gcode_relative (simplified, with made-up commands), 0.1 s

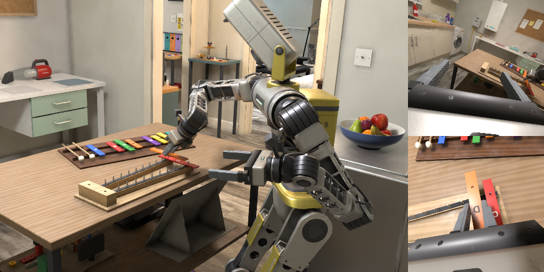R 391 -247 921, 46 -45 -76, -70 -72 0, 24. L 277 341 1091, 91 -42 -7, -41 -91 8, 110. Base. Camera 440 1417 1492, -10 -95 -29, -99 10 4

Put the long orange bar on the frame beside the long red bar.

T1 G91 G1 X-1.6 Y1.4 Z-3.5 A-0.2 B-0.4 C0.3 S14.0
